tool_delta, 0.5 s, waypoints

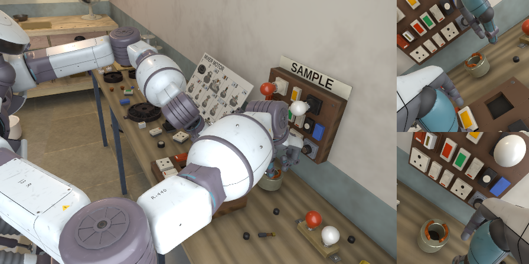R 263 555 669, -1 100 1, 87 0 49, 20, tips 22 30 154, 23 86 154, 9 54 93. L 80 608 750, 1 100 3, -90 2 -44, 32, tips 21 -22 153, 22 -94 154, 9 -54 92. Camera 686, 2 54 84, 100 -4 0

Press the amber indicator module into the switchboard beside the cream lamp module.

R500500501500500500499t500500500i500501500m500500500 L499501500499502500475t500483500i502516500m500500501
